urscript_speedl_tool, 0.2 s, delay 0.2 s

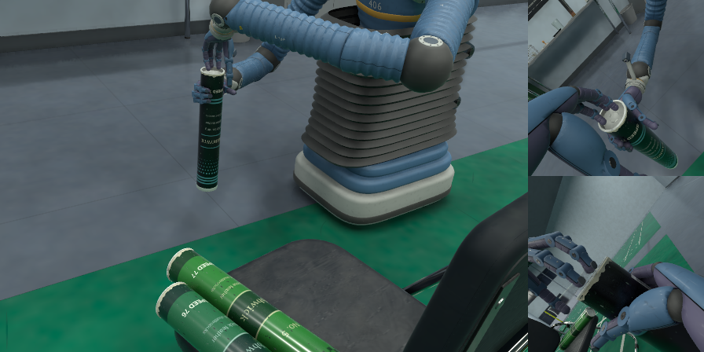R -88 556 1433, 38 -16 -91, -92 3 -39, 58, tips 9 8 146, 22 83 141, 6 77 141, -10 81 137. L -81 492 1396, 6 99 9, 38 6 -92, 113, tips 14 12 141, 23 -108 142, 5 -124 141, -11 -98 137. Camera 1080, 3 50 86, 100 -7 0

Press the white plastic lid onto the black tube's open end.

speedl(in_tool([0.000, 0.000, 0.000, 0.00, 0.00, 0.00]), a=5) # right
rq_move(161) # right
set_thumb([0.000, 0.000, 0.000]) # right
set_index([0.000, 0.000, 0.000]) # right
set_middle([0.005, 0.003, 0.001]) # right
set_ring([0.000, 0.000, 0.000]) # right
speedl(in_tool([-0.003, 0.002, 0.037, -0.07, 0.00, -0.01]), a=5) # left
rq_move(7) # left
set_thumb([0.000, 0.000, 0.000]) # left
set_index([0.000, 0.000, 0.000]) # left
set_middle([0.000, 0.000, 0.000]) # left
set_ring([0.000, 0.000, 0.000]) # left
